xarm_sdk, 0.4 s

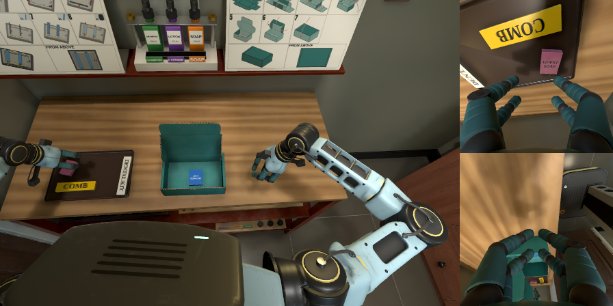R 402 -226 906, 1 34 -94, -99 11 3, 6, tips 18 -11 131, 19 11 131, -19 11 131, -19 -11 131. L 502 420 865, 36 -10 -93, 25 97 -1, 52, tips 19 34 131, 19 -34 131, -19 -33 131, -19 34 131. Base. Camera 89 -58 1637, 47 -9 -88, -8 -100 6
right.set_servo_cartesian([401.5, -225.8, 906.5, 178.1, 19.9, -97.0])
right.set_gripper_position(43)
right.move_thumb(18.4, -11.1, 131.3)
right.move_index(18.6, 10.7, 131.2)
right.move_middle(-18.6, 10.6, 131.2)
right.move_ring(-18.6, -11.0, 131.0)
left.set_servo_cartesian([502.2, 420.5, 865.2, -179.6, 22.1, 165.6])
left.set_gripper_position(394)
left.move_thumb(18.7, 33.8, 130.9)
left.move_index(18.6, -34.1, 130.6)
left.move_middle(-18.6, -33.5, 130.8)
left.move_ring(-18.6, 33.6, 130.8)
base.move(0.0, 0.0, 0.0)

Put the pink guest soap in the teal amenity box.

right.set_servo_cartesian([401.5, -225.9, 906.4, 178.1, 19.9, -97.0])
right.move_thumb(18.4, -11.0, 131.6)
right.move_index(18.6, 10.7, 131.5)
right.move_middle(-18.6, 10.9, 131.3)
right.move_ring(-18.6, -11.4, 131.1)
left.set_servo_cartesian([517.1, 445.9, 861.2, -180.2, 22.0, 163.9])
left.set_gripper_position(395)
left.move_thumb(18.7, 34.0, 130.9)
left.move_index(18.6, -34.4, 130.6)
left.move_middle(-18.6, -33.7, 130.8)
left.move_ring(-18.6, 33.8, 130.9)
